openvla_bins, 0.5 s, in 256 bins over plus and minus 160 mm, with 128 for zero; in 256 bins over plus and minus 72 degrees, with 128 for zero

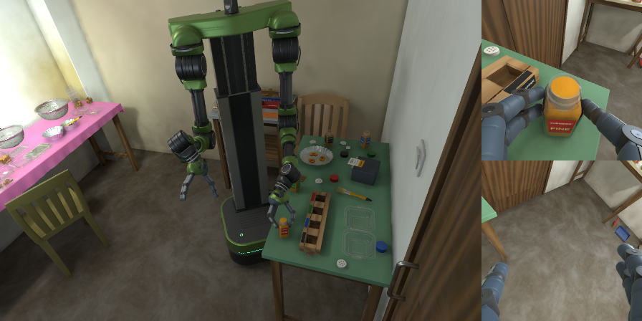R -167 144 1247, 10 99 -12, -84 2 -54, 126, tips 0 -75 146, 12 74 147, -12 74 147. L 182 271 1304, 11 92 -38, -99 13 1, 40, tips 0 29 146, 12 -28 147, -12 -28 147. Base. Camera 1091, -11 -79 -61

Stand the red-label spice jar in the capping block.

128 128 128 128 128 128 255 128 128 128 128 128 128 128 128 128 127 121 123 128 129 128 45 128 106 119 128 146 122 128 146 122 128 128 128
